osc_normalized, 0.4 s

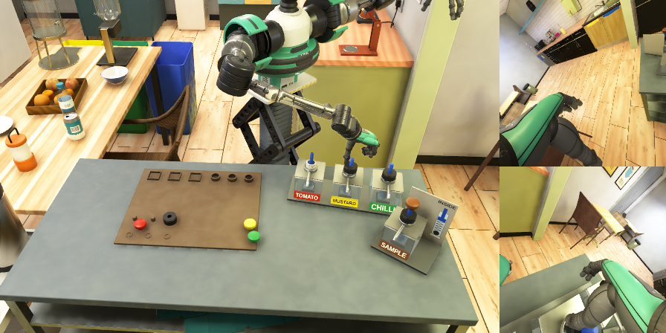R 494 -120 139, 2 3 -100, 26 97 3, 75, tips 17 0 125, 24 90 125, 6 90 125, -10 40 66, -21 39 59. L 379 399 465, 0 0 -100, -100 0 0, 96, tips 15 12 123, 21 -106 124, 4 -106 125, -13 -107 122, -28 -104 102. Base. Camera 1083 -1080 985, -59 49 -64, 65 76 -1

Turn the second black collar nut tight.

[0.196, -0.047, -0.010, 0.000, 0.000, 0.000, -0.43, -0.012, 0.016, -0.005, 0.000, 0.000, 0.000, 0.000, 0.000, 0.000, 0.000, 0.000, 0.000, 0.000, 0.000, 0.000, 0.000, 0.000, 0.000, 0.000, 0.000, 0.000, -1.00, 0.000, 0.000, 0.000, 0.000, 0.000, 0.000, 0.000, 0.000, 0.000, 0.000, 0.000, 0.000, 0.000, 0.000, 0.000, 0.000, 0.000, 0.000]
